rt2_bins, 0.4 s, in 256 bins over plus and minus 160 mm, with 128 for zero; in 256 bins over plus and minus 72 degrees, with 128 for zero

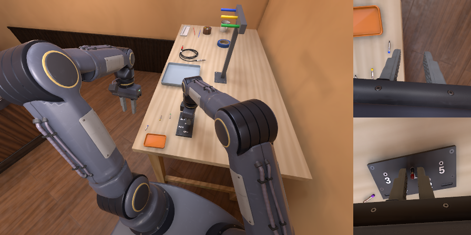R 470 159 36, 0 -1 -100, -99 -12 0, 16. L 348 405 132, -26 -4 -96, -14 99 0, 36. Camera 41 33 626, 56 26 -79, 41 -91 0

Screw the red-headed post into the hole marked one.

0 128 128 128 128 128 211 219 128 128 128 128 128 128 172
